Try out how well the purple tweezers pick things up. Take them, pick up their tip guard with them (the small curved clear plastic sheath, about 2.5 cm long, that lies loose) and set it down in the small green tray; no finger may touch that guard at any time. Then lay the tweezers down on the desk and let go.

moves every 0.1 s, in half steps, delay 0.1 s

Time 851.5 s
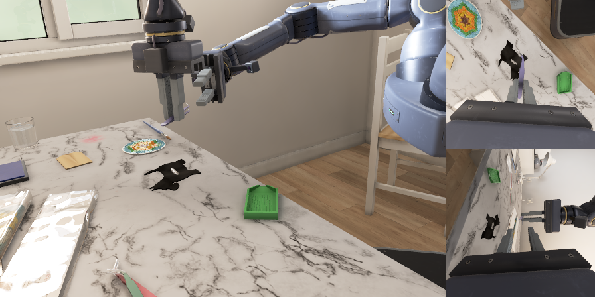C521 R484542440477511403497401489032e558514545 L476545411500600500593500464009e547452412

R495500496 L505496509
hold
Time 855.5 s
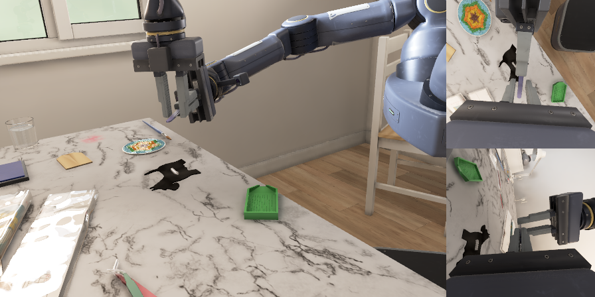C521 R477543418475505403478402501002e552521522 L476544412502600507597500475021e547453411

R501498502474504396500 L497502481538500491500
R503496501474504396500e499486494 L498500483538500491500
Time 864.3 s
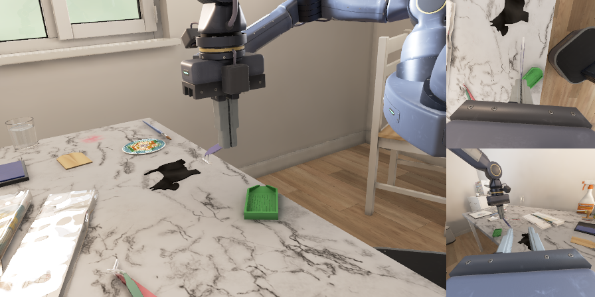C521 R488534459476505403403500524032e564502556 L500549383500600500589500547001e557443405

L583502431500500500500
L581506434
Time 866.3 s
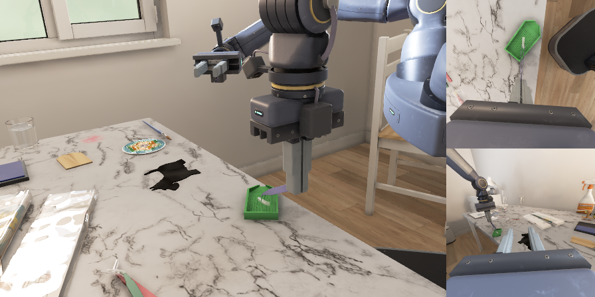C521 R488534459476505403403500524032e563502556 L521559363500600500589500546001e563441393

hold
hold
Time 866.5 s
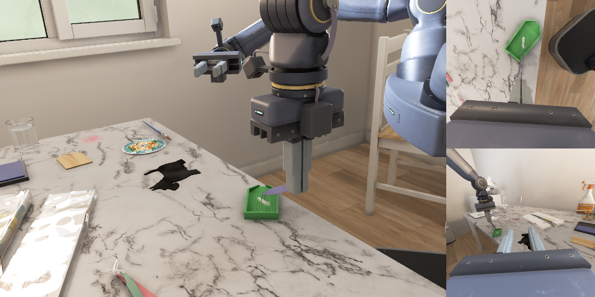C521 R488534459476505403403500524032e563502556 L521559363500600499589500546001e563441393

L502498499500500500509
L503498501500500500509
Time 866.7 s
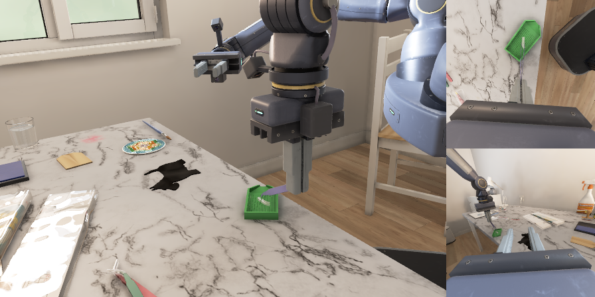C521 R488534459476505403403500524032e563502556 L521559363500600499589500546002e563441393

L501498502501500502509
L501498502501500502509
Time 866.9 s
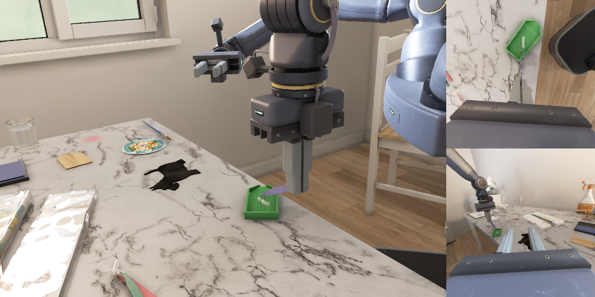C521 R488534459476505403403500524032e563502556 L521559363500600499589500546002e563441393

L503498501500500500509
L503496501500500500509
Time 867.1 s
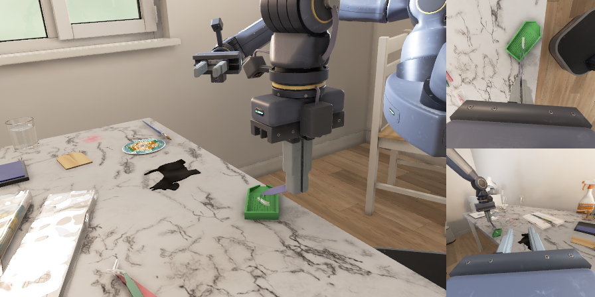C521 R488534459476505403403500524032e563502556 L521559363499600500589501546002e564441393

L503490501500500500509
L500480500
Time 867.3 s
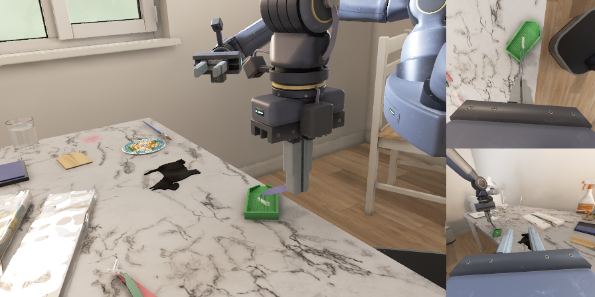C521 R488534459476505403403500524032e563502556 L521559363500600500589500546002e564441393

L489466501499500503509
L473458501497500506500
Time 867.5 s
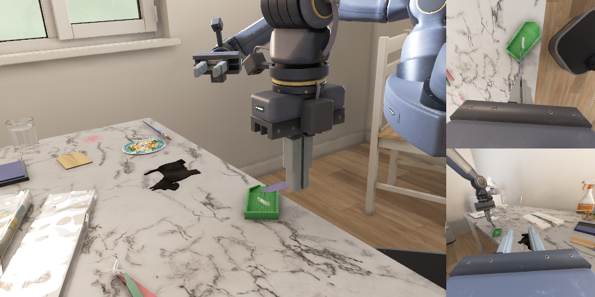C521 R488534459476505403403500524032e563502556 L521557363500600500589500546002e565440393

L442460502491500514500
L415470502488500520500
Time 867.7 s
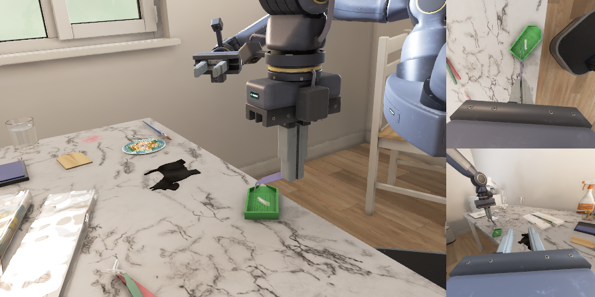C521 R488534459476505403403500524032e563502556 L518553363497600499589503546002e567439394

L399484502488500524500
L398498500486500525500
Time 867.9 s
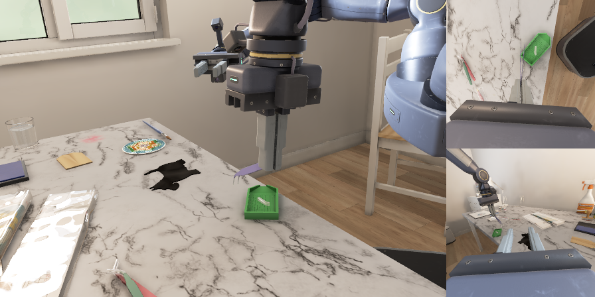C521 R488534459476505403403500524032e563502556 L509550363491599495588511546002e565439396

L400512499486500525500
L399524502486502525500
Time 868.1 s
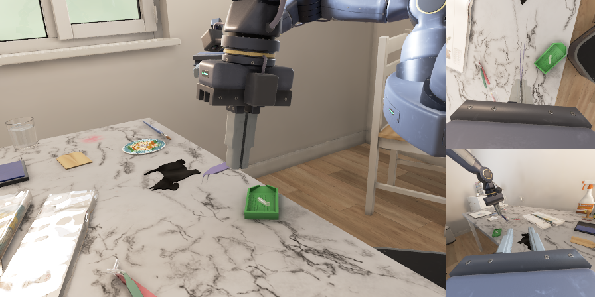C521 R488534459475505403403500525032e563502556 L499549363482598490587520546002e562441398

L416534500490500524500
L435540501491500521500
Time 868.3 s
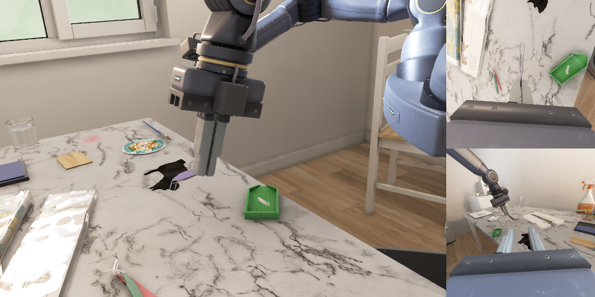C521 R488534459475505403403500525032e563502556 L487552363474595486585530544002e556445400

L461538498493500513500
L479536500497500506500
